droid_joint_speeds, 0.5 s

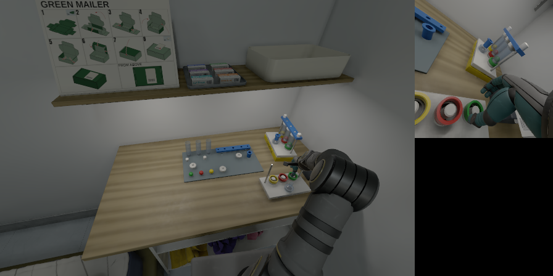R joints 49 37 10 96 10 12 -23, 486 -329 71, 0 0 -100, 87 -50 0, 48, tips 13 8 105, 18 69 105, 3 70 105. Torso joints 528. Base. Camera 24 149 710, 76 -8 -64, -10 -99 0

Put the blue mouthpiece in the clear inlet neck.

[-0.59, 0.18, -0.22, -0.32, -0.10, 0.10, 0.31, 0.49, 0.000, 0.000, 0.000, 0.002, 0.000, 0.000, -0.002, -0.001, 0.000, 0.000, 0.000, 0.000, 0.000]
